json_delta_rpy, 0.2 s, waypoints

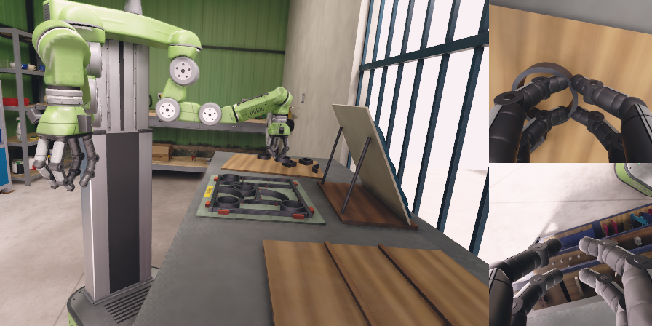R 522 -383 126, 0 0 -100, -47 88 0, 17, tips 18 -16 147, 18 17 147, -18 16 146, -18 -16 146. L 366 497 67, 3 0 -100, -72 -70 -2, 1, tips 19 7 145, 18 -10 146, -18 -9 145, -18 8 145. Base. Camera 1175 -576 314, -67 71 -21, 72 69 7

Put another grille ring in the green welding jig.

{"right": {"position": {"x": 0.1, "y": -0.2, "z": -0.4}, "rotation": {"roll": 0.1, "pitch": 0.0, "yaw": 0.0}, "grip": 0.13, "thumb": {"thumb_x": 0.0, "thumb_y": -0.1, "thumb_z": 0.0}, "index": {"index_x": 0.0, "index_y": 0.3, "index_z": 0.3}, "middle": {"middle_x": 0.0, "middle_y": -0.4, "middle_z": 0.2}, "ring": {"ring_x": 0.0, "ring_y": -0.3, "ring_z": 0.1}}, "left": {"position": {"x": 38.5, "y": -53.6, "z": 0.0}, "rotation": {"roll": -0.2, "pitch": -0.9, "yaw": 0.0}, "thumb": {"thumb_x": -1.0, "thumb_y": -31.0, "thumb_z": -21.3}, "index": {"index_x": 0.0, "index_y": 46.0, "index_z": -37.0}, "middle": {"middle_x": 0.0, "middle_y": 41.8, "middle_z": -31.9}, "ring": {"ring_x": 0.0, "ring_y": -41.9, "ring_z": -33.9}}}
